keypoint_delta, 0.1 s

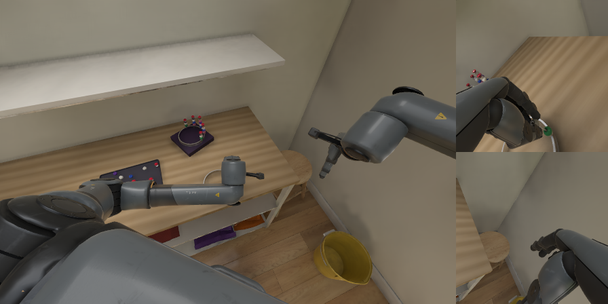R 306 427 309, 0 100 0, 61 0 79, 96, tips 17 -13 122, 29 106 123, 6 107 125, -18 107 121. L 27 639 390, -1 100 1, 5 1 -100, 8, tips 16 -34 124, 25 -59 125, 6 -59 125, -13 -41 60. Camera 1500, 0 78 63, 100 0 0

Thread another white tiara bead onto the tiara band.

R500500500 L500501501499500506500500490t501492498i500505499m500503499r500500500
